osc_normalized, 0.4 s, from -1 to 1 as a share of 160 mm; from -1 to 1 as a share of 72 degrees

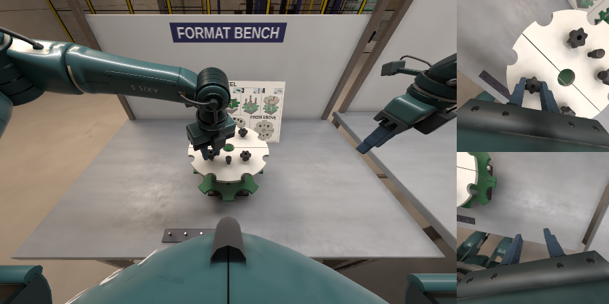R 372 -331 306, 12 6 -99, 42 -91 -1, 43. L 428 51 220, 18 11 -98, 50 -86 0, 28. Base. Head 0 45. Camera 111 0 542, 71 0 -71, 0 -100 0

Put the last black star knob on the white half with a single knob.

[0.000, 0.000, 0.000, 0.000, 0.000, 0.000, 0.21, -0.001, 0.000, -0.038, 0.000, 0.000, 0.000, 1.00, 0.000, 0.000, 0.000, 0.000, 0.000]
